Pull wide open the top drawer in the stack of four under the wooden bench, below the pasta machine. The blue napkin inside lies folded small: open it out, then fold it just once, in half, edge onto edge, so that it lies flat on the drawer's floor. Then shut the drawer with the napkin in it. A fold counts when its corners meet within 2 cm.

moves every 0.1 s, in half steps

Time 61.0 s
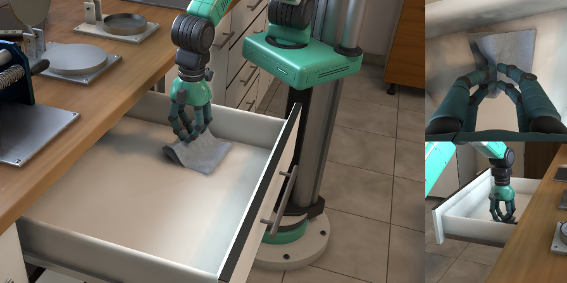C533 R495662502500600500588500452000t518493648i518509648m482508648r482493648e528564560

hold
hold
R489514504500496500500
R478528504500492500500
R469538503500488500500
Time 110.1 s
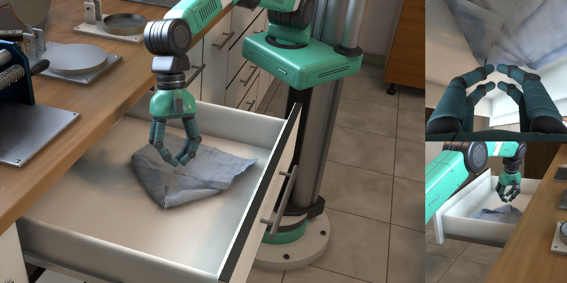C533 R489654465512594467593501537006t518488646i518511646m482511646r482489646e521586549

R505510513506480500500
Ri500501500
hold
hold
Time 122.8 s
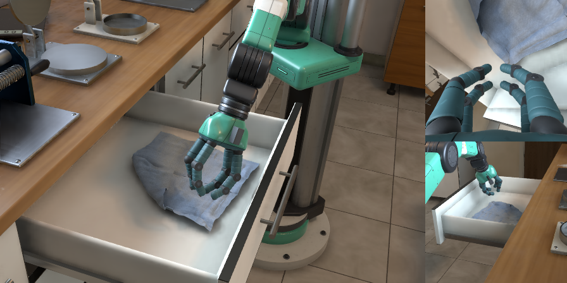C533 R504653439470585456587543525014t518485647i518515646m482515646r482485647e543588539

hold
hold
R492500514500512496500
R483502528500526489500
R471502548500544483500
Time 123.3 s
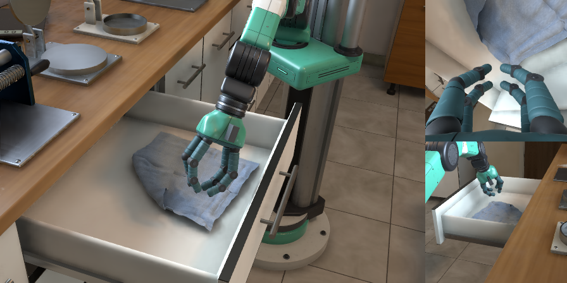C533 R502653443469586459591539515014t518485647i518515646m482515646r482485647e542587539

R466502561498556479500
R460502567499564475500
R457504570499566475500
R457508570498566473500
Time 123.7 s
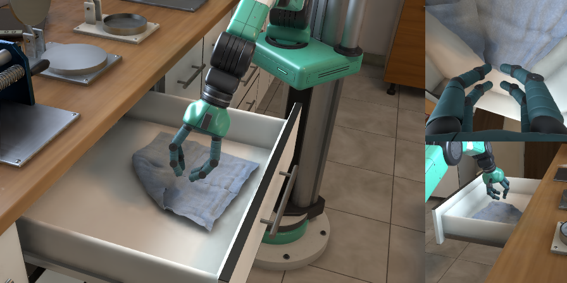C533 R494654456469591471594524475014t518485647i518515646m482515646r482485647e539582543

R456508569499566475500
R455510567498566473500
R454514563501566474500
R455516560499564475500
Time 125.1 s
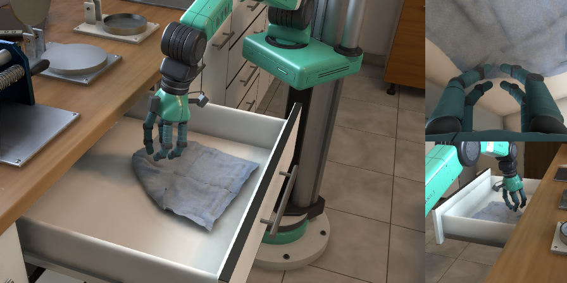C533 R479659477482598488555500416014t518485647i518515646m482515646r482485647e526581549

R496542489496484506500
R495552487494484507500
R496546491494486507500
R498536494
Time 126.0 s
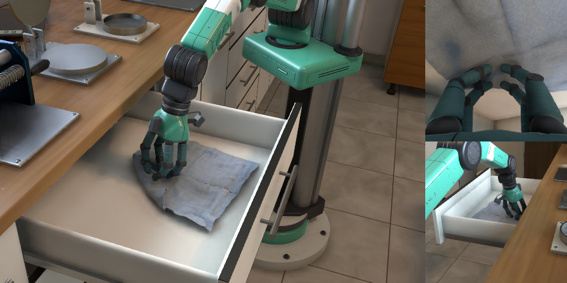C533 R478671475479596482564500423013t518486647i518515646m482515646r482486647e525584548

hold
Rt500505500i500496500m500495500r500506500
Rt500505500i500496500m500495500r500506499
Rt500505500i500496500m500495500r500506499
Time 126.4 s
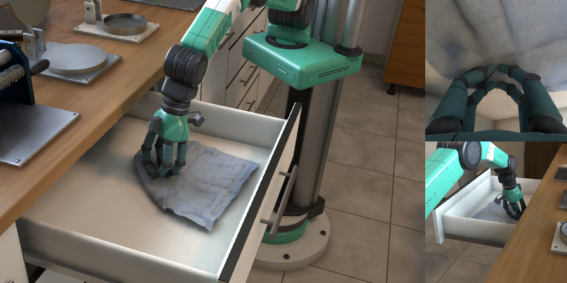C533 R478671475479596482564500423002t518492647i518510646m482509647r482493647e525584548

Rt500505500i500496500m500495500r500505500
Rt500505500i500495500m500495500r500505500
Rt500505500i500495500m500494500r500506500
Rt500505500i500495500m500493499
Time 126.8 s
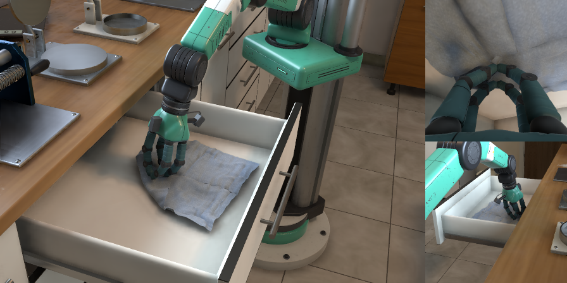C533 R478670475479596482564500423000t518496647i518508647m482508648r482495648e525584548

Ri500494500m500492499
Ri500493499
Rt500506497i500493497m500491496r500509496
Rt500510495i500488494m500486493r500514493
Rt500511494i500486493m500484492r500516492
Rt500511495
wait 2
R495490498
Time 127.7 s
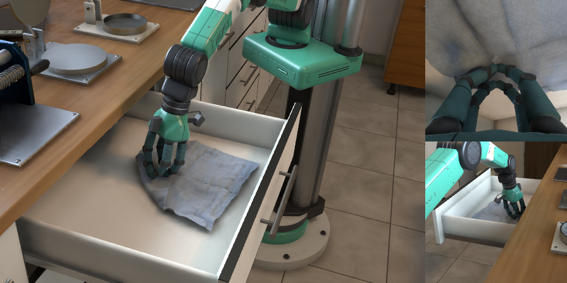C533 R478670475479596482564500423000t518497648i518507648m482506649r482495649e525584548

R492476497
R492466495t500510496i500487495m500486494r500514494
R494466496t500509496i500488495m500487494r500513494
R497480497i500487494m500486493r500514493
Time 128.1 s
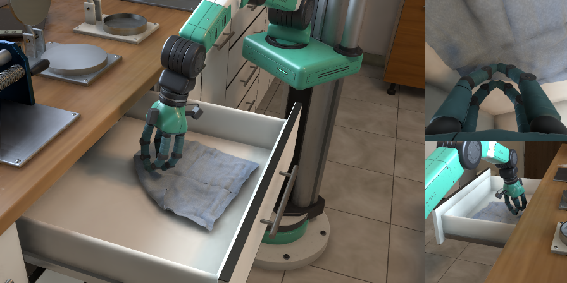C533 R477665474479596482564500423000t518497648i518508648m482506649r482495649e525583549

Rt500510495i500486493m500485493r500515493
Rt500499499i500496498m500498498r500501498
R500500500
hold
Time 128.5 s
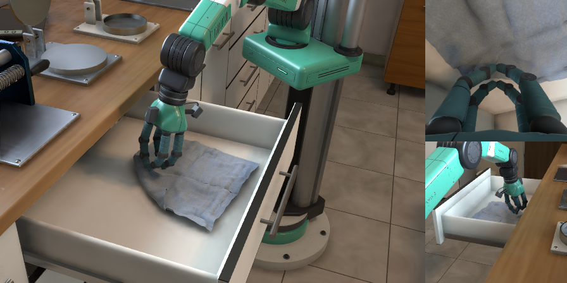C533 R477664474479596482564500423000t518494648i518507648m482507648r482493648e525583549

Rt500502498i500495498m500496498r500504498
Rt500503498i500494498m500495498r500505498
Rt500504499m500494498r500506498
Rt500505498i500493497m500493497r500507497
Rm500494497r500506497
Rt500503498i500495498m500495498r500505498
Rt500504499i500494498m500495498r500505498
Rt500504498
hold
Rt500503498i500495498m500496498r500504498
Rm500495497r500505497
Ri500494497
Rt500504498m500494497r500506497
Ri500494497
Rt500501498i500497498m500497498r500503498
Rt500495499i500505499m500504499r500496499
Rt500490500i500510500m500510500r500490500
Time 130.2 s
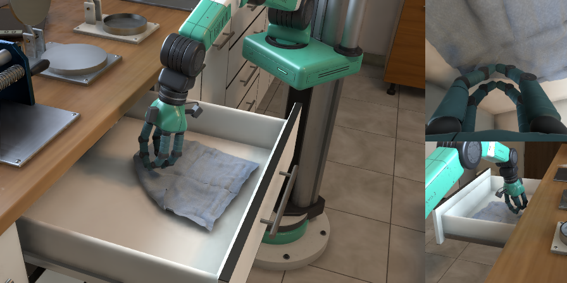C533 R477664474479596482564500423000t518492646i518507646m482507646r482493646e525583549

Ri500510500
hold
R502502499i500503500
R504516499497498503500
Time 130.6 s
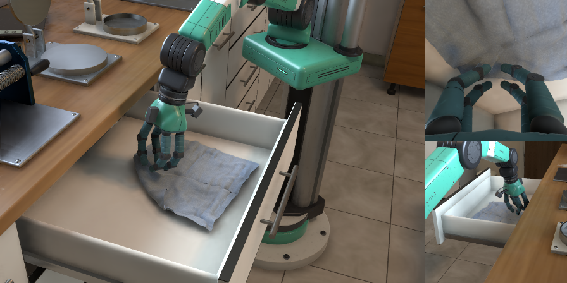C533 R477664474479596482564500423016t518484647i518516647m482516647r482484647e525583549

R507530497496496506500
R507536497t500501500i500499500m500499500r500501500
R503530497
R499518498
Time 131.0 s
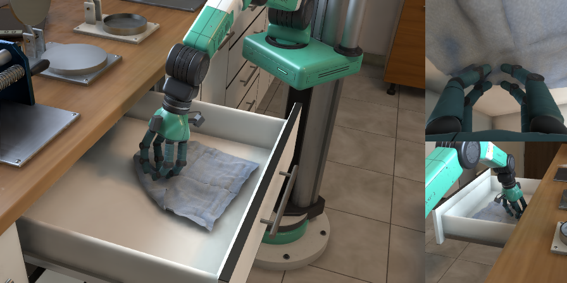C533 R478670473477595480565500424015t518484647i518516647m482516647r482484647e526583548

hold
hold
Rt500505500i500496500m500495500r500505500
hold
Rt500505500i500495500m500495500r500505500
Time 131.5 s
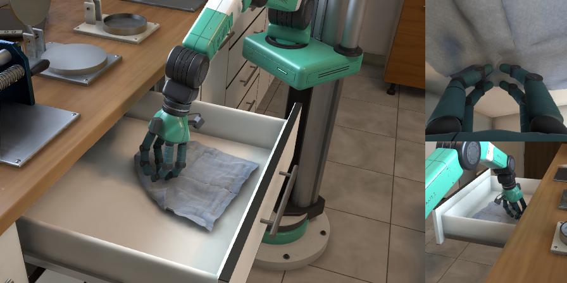C533 R478671473477595480565500424009t518488647i518513646m482512647r482488647e526584548

Rt500505500i500495500m500494500r500505500
Rt500505500i500495500m500495500r500505500
Rt500505500i500495500m500494500r500506500
Rt500505500i500495500m500494500r500506500
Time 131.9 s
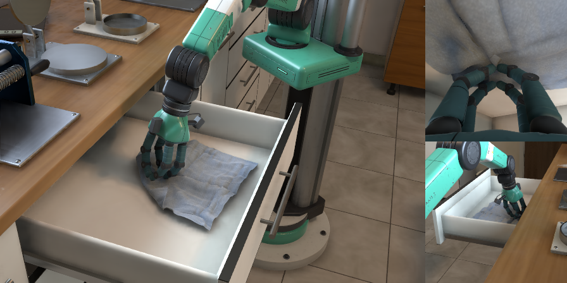C533 R478670473477595480565500424000t518493647i518509647m482507647r482493647e526584548

Rt500505500i500495500m500494500r500506500
Rt500506500i500494500m500493499r500507499
Rt500506497i500492497m500491496r500509496
Rt500510495i500486494m500485493r500515493
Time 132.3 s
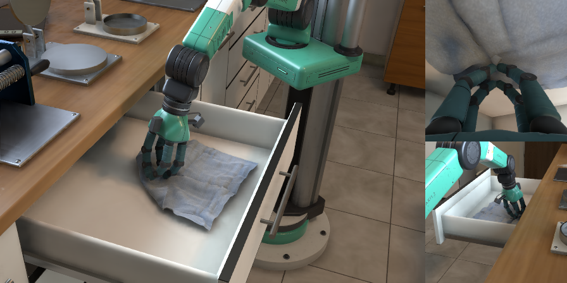C533 R478670473477595480565500424000t518494648i518509648m482506648r482494648e526584548

Rt500512494i500484493m500484492r500516492
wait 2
R496490500
R492476497
R492466495t500511496i500486495m500486494r500514494
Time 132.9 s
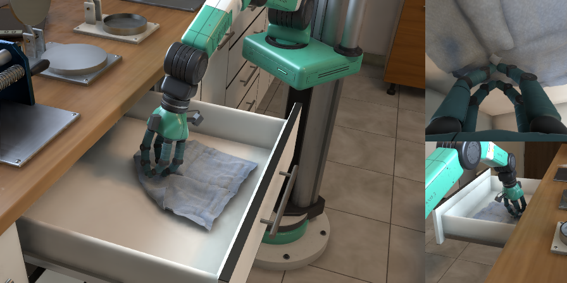C533 R477667473477595480565500424000t518494648i518509648m482505648r482494648e526583548

R494466496t500508497i500489496m500489496r500511496
Ri500490496
R497492499
Rm500489495r500511495
hold
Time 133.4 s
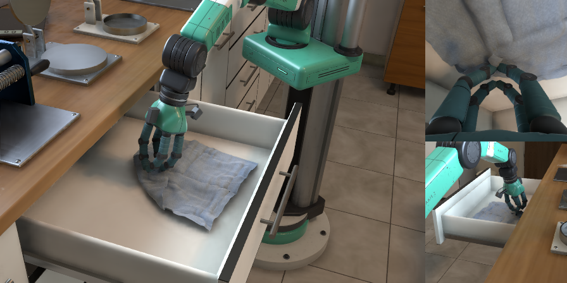C533 R476664472477595480565500424000t518494648i518509648m482506649r482494649e525583548

hold
R503512503
R506526504
R508534505
R508532503
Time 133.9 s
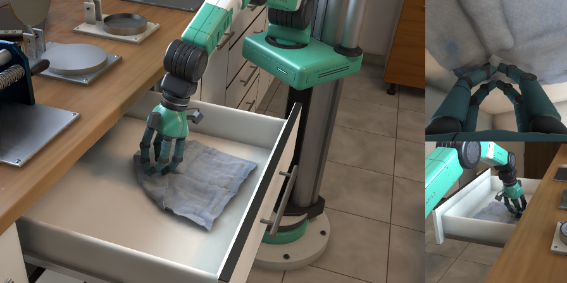C533 R477668473477595480565500424000t518494648i518509648m482506649r482494649e526583548

hold
R503508501
R500502500
hold
Ri500489496
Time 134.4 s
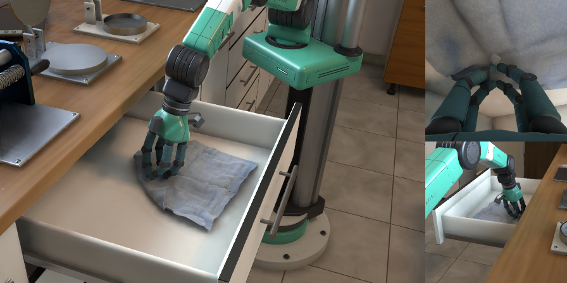C533 R478670473477595480565500424000t518494648i518509648m482506649r482494649e526583548

Rt500507496i500491496m500491495r500509495
Rt500500498i500497497m500498497r500502497
Rt500493498i500504498m500507498r500494498
Rt500491499i500506499m500509499r500491499
Rt500491500i500507500
Rt500496500m500505500r500495500
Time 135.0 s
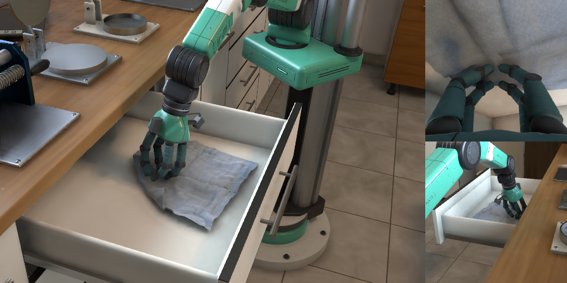C533 R478670473477595480565500424012t518486647i518513647m482513647r482487647e526584548

Ri500502500
hold
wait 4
R500484500500494500500
R500468500500488500500
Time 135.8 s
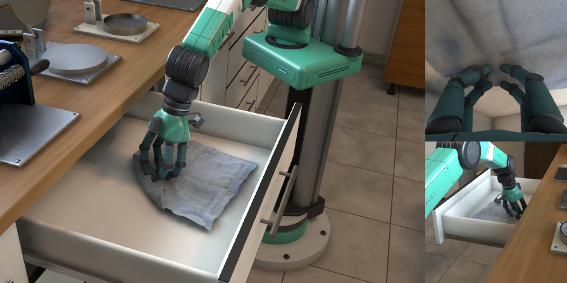C533 R478670473477595480566500425014t518485647i518515647m482515647r482485647e526583548

R499466503502470499500
R499478503504452499500
R499490503506440498500
R499492503506434498500
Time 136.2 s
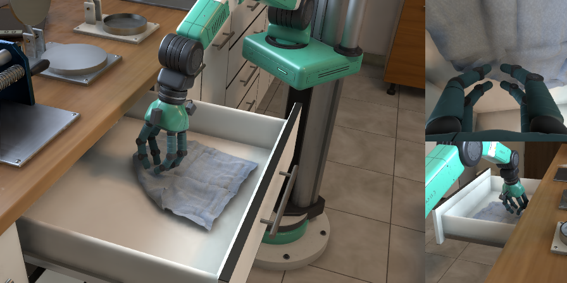C533 R478665473484596477584501446014t518485647i518515647m482515647r482485647e524581550

R499496503505436496500
R499496503505440496500
R500498500504452499500
R500498500502464499500
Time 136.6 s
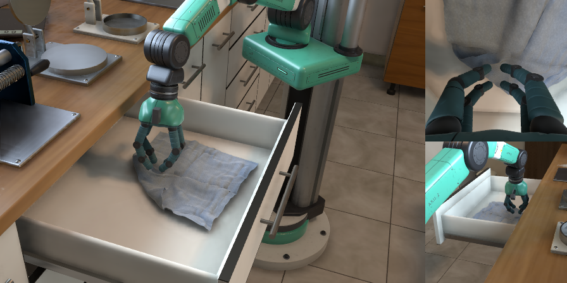C533 R478664474495597476598500482014t518485647i518515647m482515647r482485647e520584551

R500500500502480499500
hold
hold
hold
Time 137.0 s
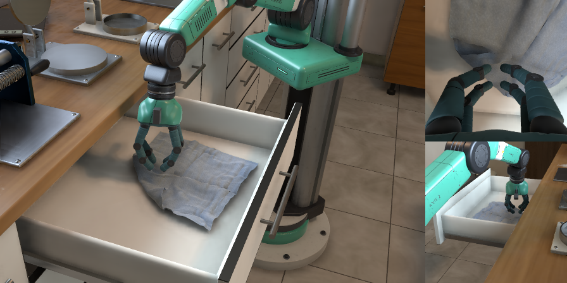C533 R478664474498597476600500491014t518485647i518515647m482515647r482485647e519585551

R497514503500498500500
R491526505500494500500
R491532504
R492526501500496500500
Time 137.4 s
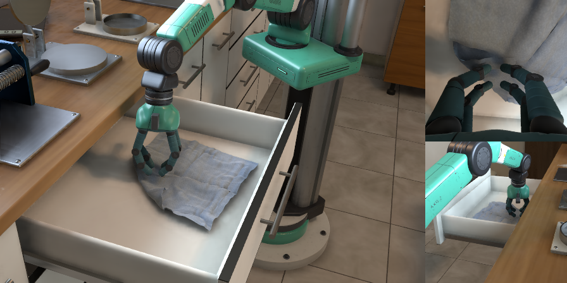C533 R477668474499597476600500494014t518485647i518515647m482515647r482485647e518587551

R498522501
R499518503
hold
hold
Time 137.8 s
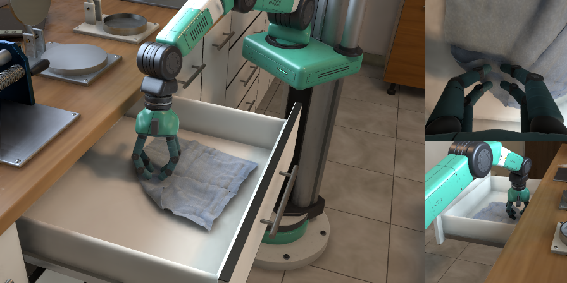C533 R477671475499597476600500494014t518485646i518515646m482515647r482485647e518588550

hold
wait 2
Rt500505500i500495500m500495500r500505500
hold
Rt500505500m500494500r500505500
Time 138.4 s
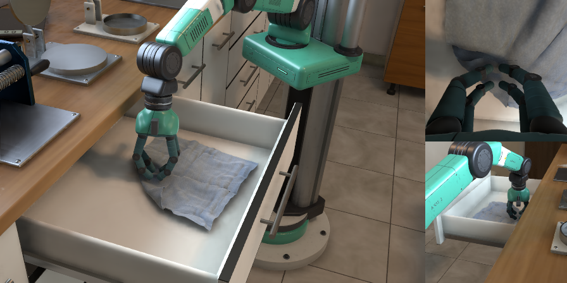C533 R477671475499597476600500494007t518489647i518512646m482511647r482489647e518588550

Rt500505500i500495500m500494500r500506500
Rt500505500i500495500m500494500r500505500
Rt500505500i500495500m500494500r500506500
Rt500505500i500495500m500494500r500506500
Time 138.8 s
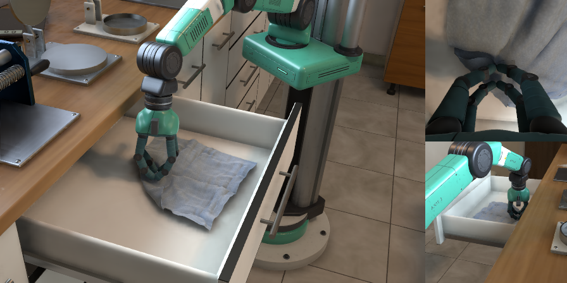C533 R477671475499597476600500494000t518493647i518509647m482506648r482493648e518588550

Rt500506500i500494500m500493499r500507499
R499504498t500503499i500498499m500496498r500505498
Rt500507497i500491496m500489495r500510495
Rt500511495i500485494m500484493r500516493
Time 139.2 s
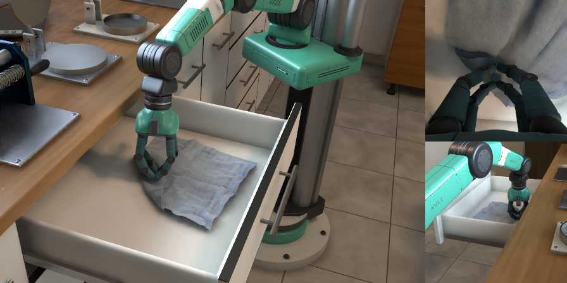C533 R477670475499597476600500494000t518494648i518509648m482505648r482494648e518589550

Ri500485494m500484493
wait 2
R497490497
R494476496
R492466495t500509496i500487495m500486494r500513494
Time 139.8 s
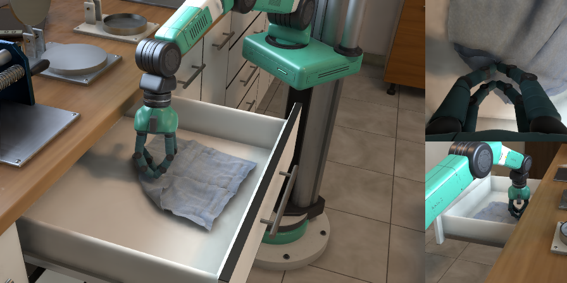C533 R476668474499597476600500494000t518494648i518509648m482505648r482494648e517589550

R494466496
R497478497i500486494r500514494
Rt500509496
Rm500485493r500514493
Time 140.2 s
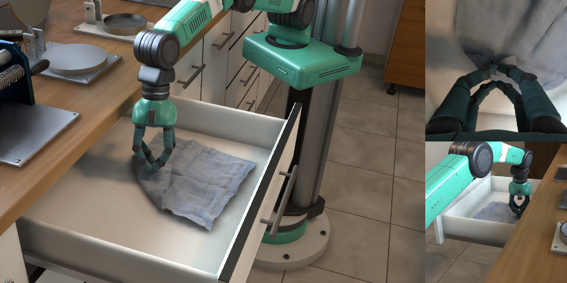C533 R476664474499597476600500494000t518494648i518509648m482505648r482495648e517588551

hold
Rt500510496i500485494r500515493
Rt500510495
R498500501499504503500i500485493
R496496500499512509500
R490490497500522517500
R485486495502534527500
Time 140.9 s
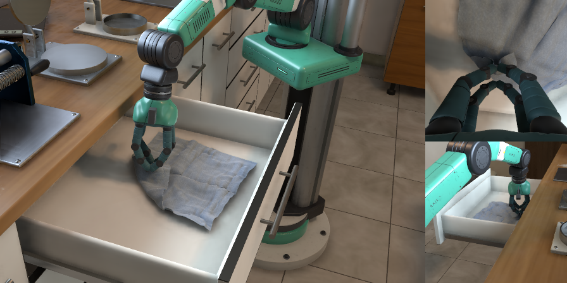C533 R474663474492597476599505487000t518495647i518509648m482505648r482495648e519585551

R480486493500546532500
R479484491494552534500
R477484492489556532500
R474488493483556528500
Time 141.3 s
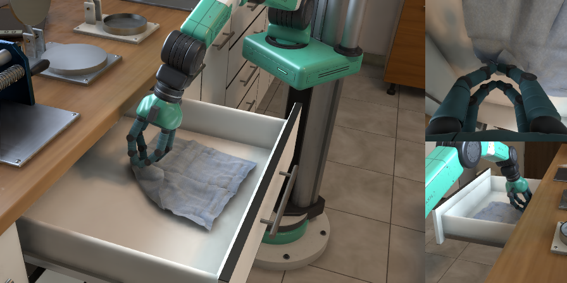C533 R469660472464591481586525456000t518495647i518509648m482505648r482495648e526582549

R472490494479558523500
R473494496476556520500
R473496496472556517500
R473500497467556515500
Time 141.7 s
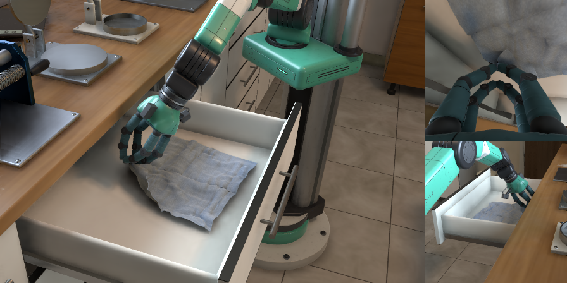C533 R464659471445582484560525424000t518495647i518509648m482505648r482495648e529584546

R473504497464554512500
R476506499462552508500
R476510499462550506500
R476512499461548504500
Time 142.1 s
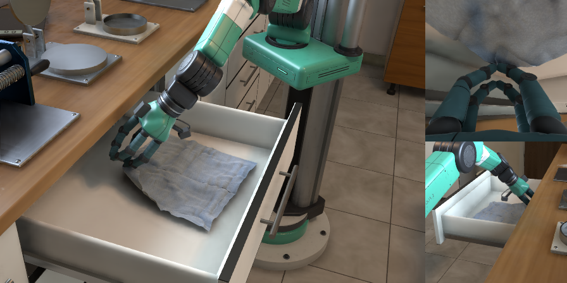C533 R458659471435575486528507404000t518496647i518507648m482505648r482495648e529587544

R480512499463542504500
R485512499471534503500i500487494
R490508502481522501500
R496504500491512499500
